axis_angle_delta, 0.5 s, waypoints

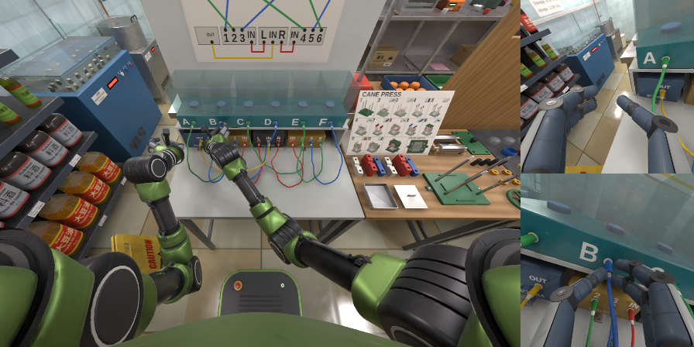R 711 181 987, 99 -1 -15, 6 -91 42, 6, tips 0 -8 146, 12 19 147, -12 9 145. L 579 364 1027, 77 54 -34, 40 -83 -40, 27, tips 0 22 146, 12 -21 147, -12 -21 147. Base. Head 0 55. Camera 105 2 1503, 57 0 -82, 0 -100 0

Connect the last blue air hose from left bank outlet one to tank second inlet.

right position: 1.6 0.2 0.4; rotation: 0.11 0.74 -0.66 7.3; gripper: 0.0; thumb: 0.0 1.1 -0.4; index: 0.0 0.0 0.0; middle: 0.0 -1.8 -0.9
left position: 0.0 0.0 0.0; gripper: 2.6; thumb: 0.0 0.0 0.0; index: 0.0 0.0 0.0; middle: 0.0 0.0 0.0
base: 0.0 0.0 0.0
